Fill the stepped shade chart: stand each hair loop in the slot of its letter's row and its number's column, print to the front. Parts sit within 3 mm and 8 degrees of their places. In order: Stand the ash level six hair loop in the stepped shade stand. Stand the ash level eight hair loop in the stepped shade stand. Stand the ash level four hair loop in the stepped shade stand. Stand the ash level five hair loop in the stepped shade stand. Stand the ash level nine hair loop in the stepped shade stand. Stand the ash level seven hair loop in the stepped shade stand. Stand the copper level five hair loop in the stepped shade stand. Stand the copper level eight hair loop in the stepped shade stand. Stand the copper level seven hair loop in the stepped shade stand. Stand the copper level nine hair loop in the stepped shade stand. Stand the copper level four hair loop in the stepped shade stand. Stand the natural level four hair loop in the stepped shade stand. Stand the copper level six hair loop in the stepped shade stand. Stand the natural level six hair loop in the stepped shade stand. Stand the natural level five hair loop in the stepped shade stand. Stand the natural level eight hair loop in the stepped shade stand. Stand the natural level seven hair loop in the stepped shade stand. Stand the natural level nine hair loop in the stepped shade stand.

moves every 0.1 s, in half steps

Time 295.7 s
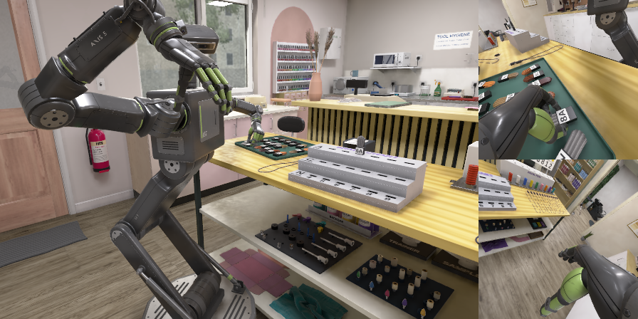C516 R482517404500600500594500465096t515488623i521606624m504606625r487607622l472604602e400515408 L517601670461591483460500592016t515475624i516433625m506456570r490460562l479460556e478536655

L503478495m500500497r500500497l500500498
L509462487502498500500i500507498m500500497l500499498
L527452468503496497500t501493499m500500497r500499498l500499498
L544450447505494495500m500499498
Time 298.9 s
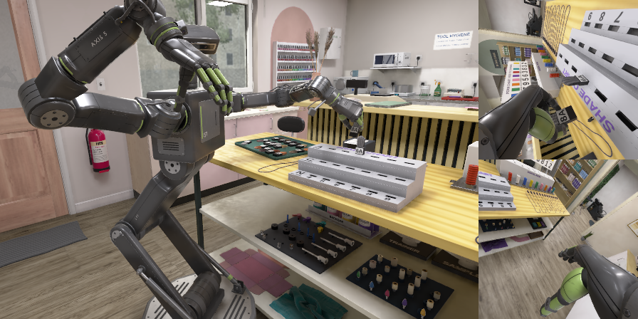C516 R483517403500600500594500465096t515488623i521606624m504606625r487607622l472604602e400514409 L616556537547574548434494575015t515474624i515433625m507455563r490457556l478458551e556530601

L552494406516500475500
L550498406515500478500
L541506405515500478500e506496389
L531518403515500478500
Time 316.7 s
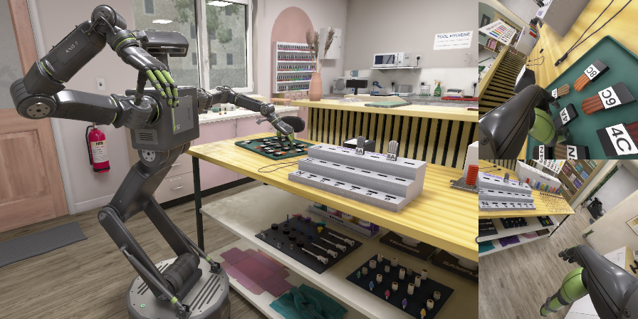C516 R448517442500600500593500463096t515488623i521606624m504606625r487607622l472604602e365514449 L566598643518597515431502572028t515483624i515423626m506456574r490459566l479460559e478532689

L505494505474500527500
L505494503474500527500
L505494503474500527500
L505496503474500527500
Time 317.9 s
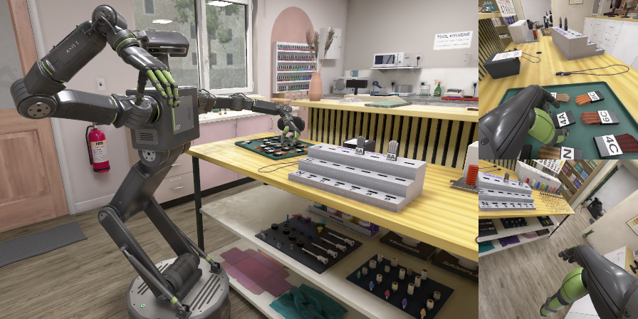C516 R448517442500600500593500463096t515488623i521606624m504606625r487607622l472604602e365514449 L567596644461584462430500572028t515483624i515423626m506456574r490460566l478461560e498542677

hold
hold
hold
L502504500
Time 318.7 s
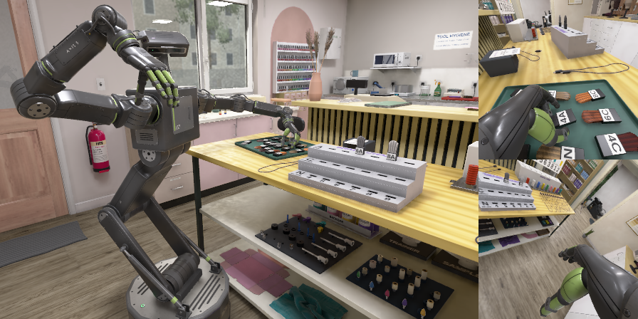C516 R448517442500600500593500463096t515488623i521606624m504606625r487607622l472604602e365514449 L567599644460584462431500572028t515483624i515423626m506456574r490460566l478461560e499544676

L500510498t500495500i500507500
L500504498t500499500i500503500
Lt501494500i501507499m500500499r500500499l501499499
L500500500t500492501i500506500m500500501r500499500l501500500
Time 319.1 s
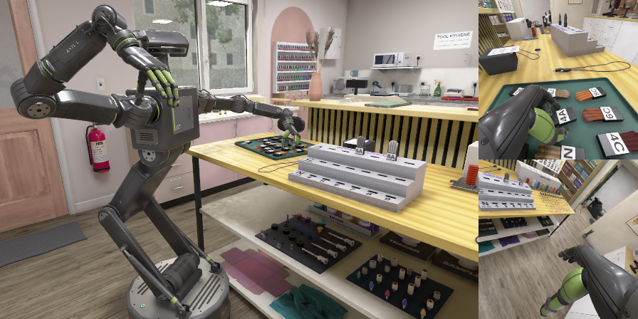C516 R448517442500600500593500463096t515488623i521606624m504606625r487607622l472604602e365514449 L567601644460584462431500572024t515480624i515427626m506456574r490460566l478461560e500544675

Lt500491500i500505500m500500501
Lt500496500i500504500m500500501
hold
Lt500495498i501507498m500500498r500500498l500500499
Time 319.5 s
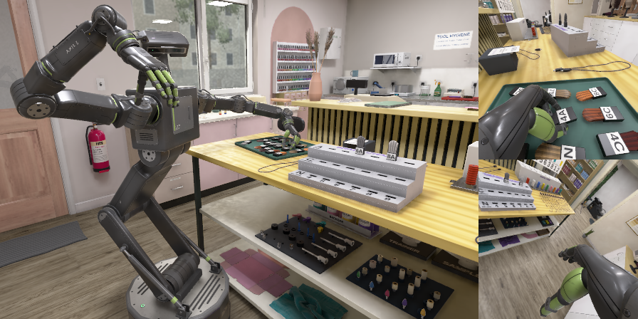C516 R448517442500600500593500463096t515488623i521606624m504606625r487607622l472604602e365514449 L567601644460584462431500572016t515475625i515431626m506457574r490459566l479461560e500544675

Lm500500497r500500497l500500497
L500496498t500495499m500500497
L501482496503500497500i500504499m500500497r500500497l501500497
L503462489507500494500m500500497r500500497l501499498
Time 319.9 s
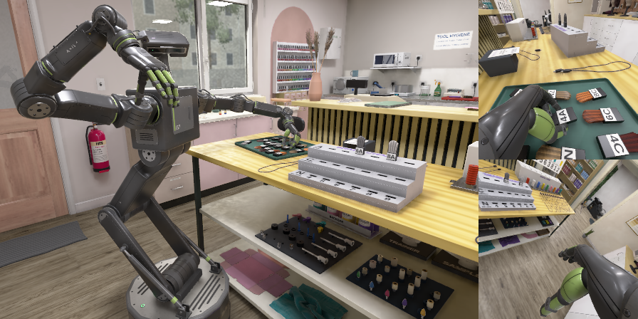C516 R448517442500600500593500463096t515488623i521606624m504606625r487607622l472604602e365514449 L568599643462585464431499572016t515475624i515433625m506456570r490459563l479461556e499544676

L507448469513500486500t500494499m500500497
L514444451519502477500
L516446436522502474500m500500498r500499498l500499499
L517454423522502474500
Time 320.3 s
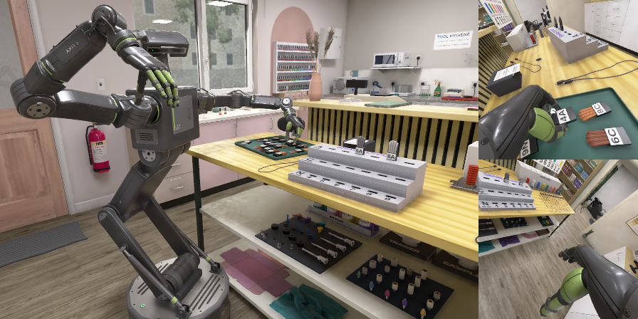C516 R448517442500600500593500463096t515488623i521606624m504606625r487607622l472604602e365514449 L571589634474593475432500573015t515474624i515432625m506456568r490459561l479460555e496539679

L515460415522502474500e508480498
L514462410522502472500e514482490
L513460408524500471500e522492482
L510464404524500473500e534496473
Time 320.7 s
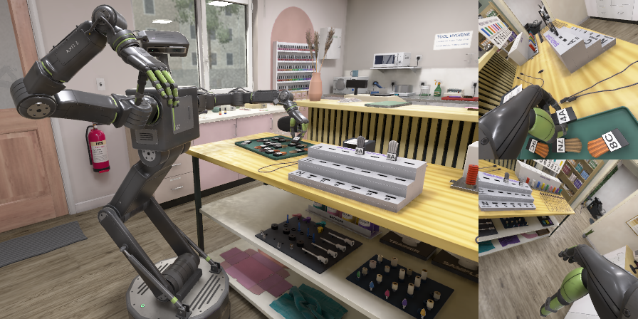C516 R448517442500600500593500463096t515488623i521606624m504606625r487607622l472604602e365514449 L575581616494600493433501574015t515474624i515432625m506456567r490459560l479459555e499536677

L510464402524500473500
L512464402524500471500
L512464402522500472500
L512466402522500474500
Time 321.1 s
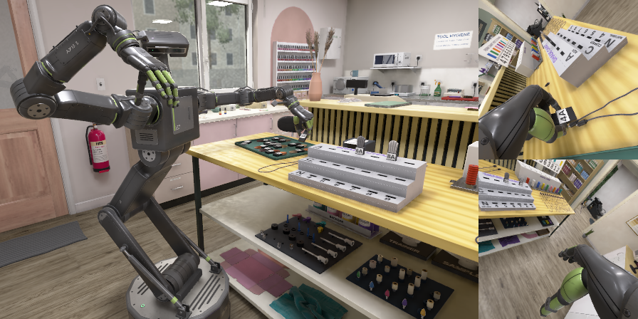C516 R448517442500600500593500463096t515488623i521606624m504606625r487607622l472604602e365515449 L579572592517598513433502575015t515474624i515432625m506456567r490459560l479459555e510534667

L512466402524500473500
L514464401524500471500e554480414
L515466405524500471500e548474407
L515468407524498473500
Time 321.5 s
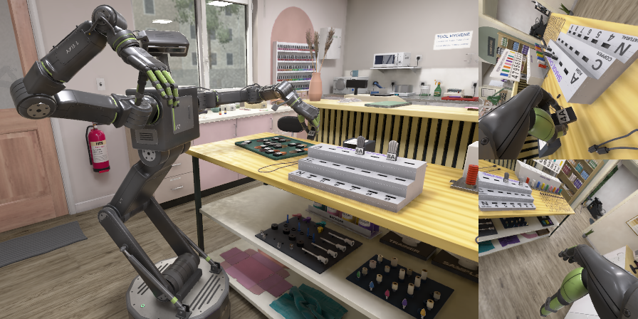C516 R448517442500600500593500463096t515488623i521606624m504606625r487607622l472604602e365514449 L583565573534590528434502575015t515474624i515432625m506456567r490459560l479459555e522530648

L516472411524498473500
L517476413524500471500t501494499i500505499l500500499
L517488415524500471500
L520496418524498473500t501493499i501507499m500499499
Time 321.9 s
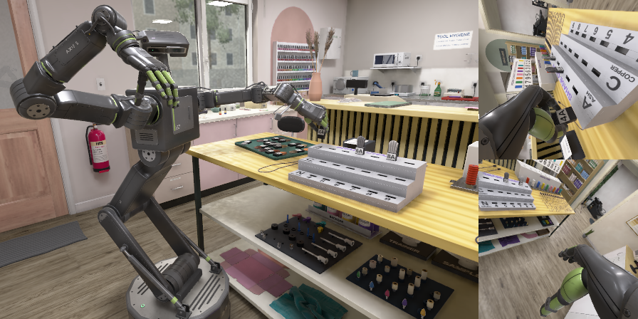C516 R448518442500600500593500463096t515488623i521606624m504606625r487607622l472604602e365514449 L588560551552572546433501574015t515474624i515432625m506456567r490459559l478459554e528527624

L522508424524498473500t501492499i501508499m500499498r500499498l500500499e503494392
L522518434523500476500t501491498i502509498m500499498l500499498
L520524456514500482500t501490498i502510498m500500497r500499498
L515528478508500490500t501489497i502511497m500500498r500499498l500499498
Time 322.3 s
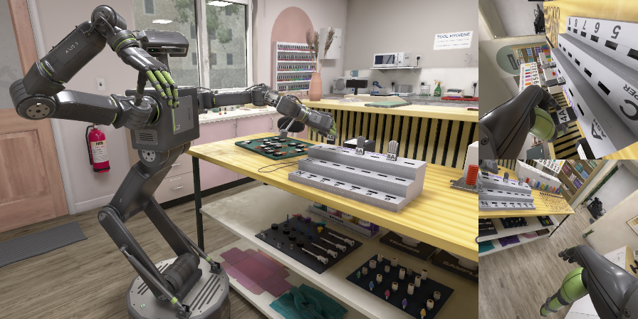C516 R448518442500600500593500463096t515488623i521606624m504606625r487607622l472604602e365514449 L593563539561557555432501573015t516474625i515432625m506455565r490458558l478459552e528528604

L509518496t501491498i501509498
L503506503t500494499i500506499
Lt500496499i500505499m500500501r500500501l501501501
Lm500500502r500501502l501501502
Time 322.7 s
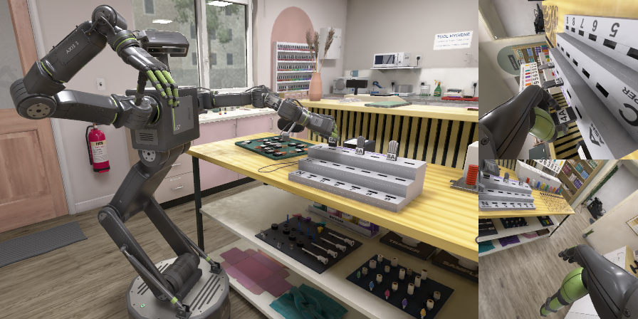C516 R448517442500600500593500463096t515488623i521606624m504606625r487607622l472604602e365514449 L595566538562555556432501574016t516474625i515432625m506455564r490457557l478459552e528529602

Lm500500503
Lt500495499r500501502
L499498504
L498498507
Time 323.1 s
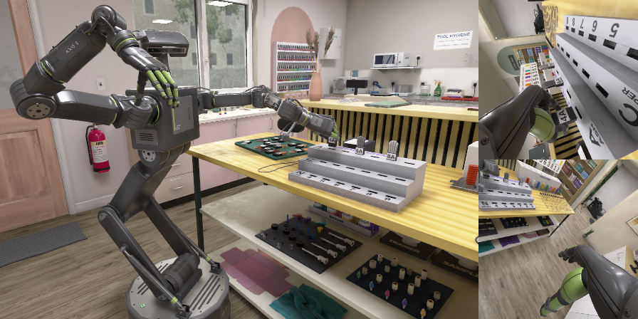C516 R448518442500600500593500463096t515488623i521606624m504606625r487607622l472604602e365514449 L595566538562555556432501574016t516475624i515432625m506456566r490458559l479459553e528529602

hold
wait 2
L498500500
L498504500502502500500
L499508502502504500500
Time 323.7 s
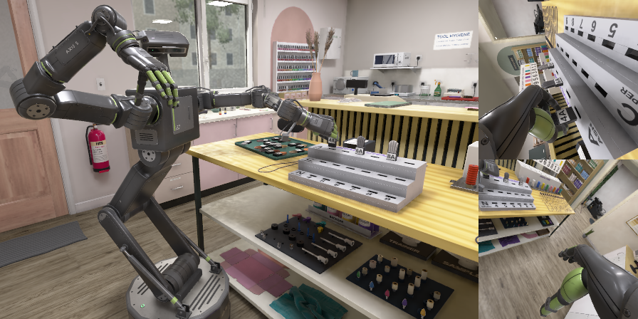C516 R448518442500600500593500463096t515488623i521606624m504606625r487607622l472604602e365514449 L594566538562555556433500574016t516475624i515432625m506456566r490458559l479459553e528530603

L500510502
L500510502
L499510502
L499508502
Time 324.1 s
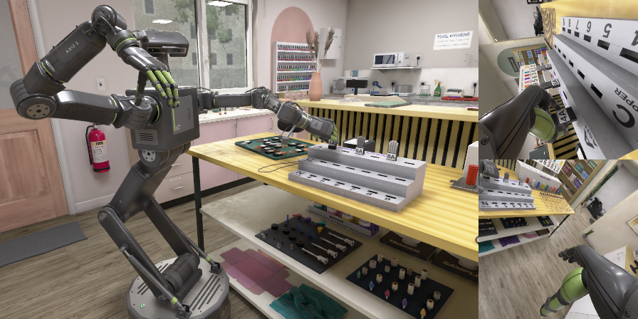C516 R448517442500600500593500463096t515488623i521606624m504606625r487607622l472604602e365514449 L595569538563555556434500575016t516475624i515432625m506456566r490458559l479459553e528531603

L499508502
L499510502
L499510502
L499506502
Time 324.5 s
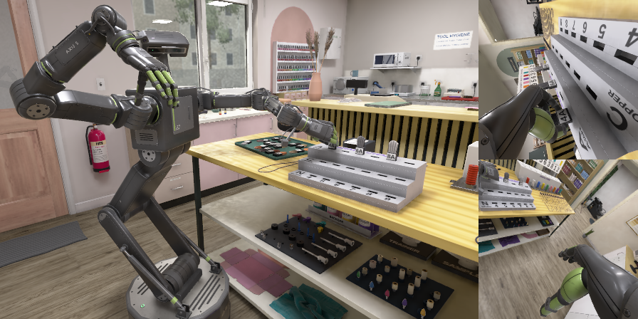C516 R448518442500600500593500463096t515488623i521606624m504606625r487607622l472604602e365514449 L594571538563555556434500575016t515475624i515432625m506456566r490458559l479459553e528532603

hold
hold
hold
Lt500497500i501503500
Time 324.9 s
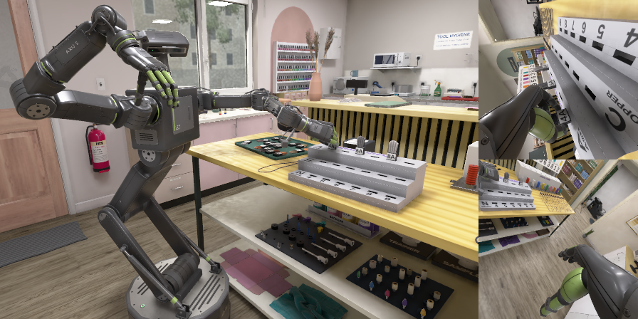C516 R448518442500600500593500463096t515488623i521606624m504606625r487607622l472604602e365514449 L594572538563555556434500575016t515475624i515432625m506456566r490458559l479459553e528533603

Lt499500500i500501500
Lt500502500i500498500
Lt500504500i500496500
Lt501504500i500496500
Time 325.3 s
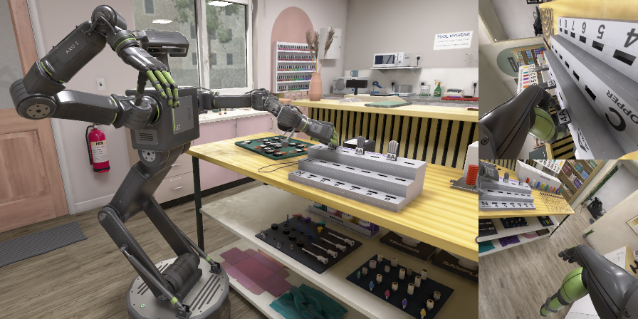C516 R448517442500600500593500463096t515488623i521606624m504606625r487607622l472604602e365514449 L594572538563555556434500575018t515476625i515431626m506455566r490458559l479459553e528533603

Lt500503500m500500501r500500501l500500501
Lm500501504r500501503l500501503
Li500499500m500501505r500501505l500501504
Lm500501505r500501505l500501504
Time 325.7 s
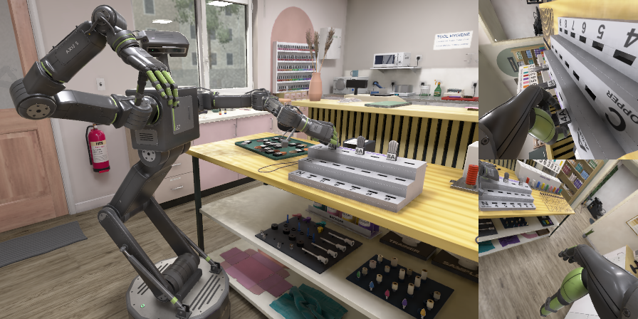C516 R448518442500600500593500463096t515488623i521606624m504606625r487607622l472604602e365514449 L594572538563555556434500575023t515479625i515427626m506456570r491459562l478460556e528533603

Lm500500504r500501503l501501503
L490492502r500500502l500500502
L475482498499502502500
L457474511494504510500m500500501l500500501
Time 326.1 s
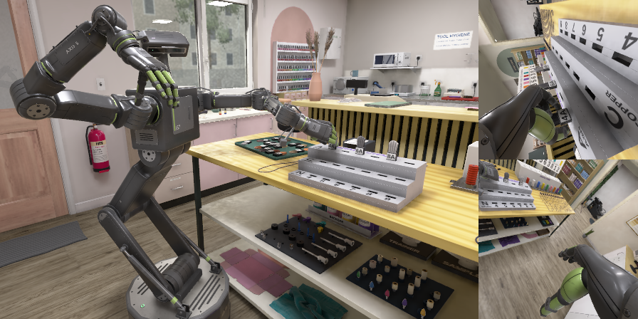C516 R448518442500600500593500463096t515488623i521606624m504606625r487607622l472604602e365514449 L593571538563555555434500575023t515480625i515427626m506457573r491460565l479461559e528532603

L444474539489504519500e506480563
L441480569486506526500e504480594
L445486591483506531500e497488615
L454496603482506534500e486496623
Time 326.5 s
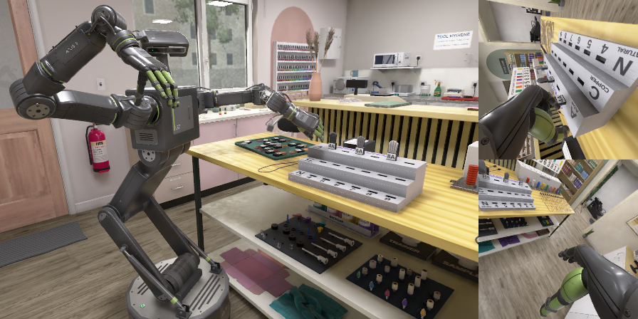C516 R448518442500600500593500463096t515488623i521606624m504606625r487607622l472604602e365514449 L580567549554571546438497578023t515480625i515426626m506457574r491460566l479461559e529528623

L463506607482506534500
L472512608483506531500
L479516609483504531500
L483520610483502531500
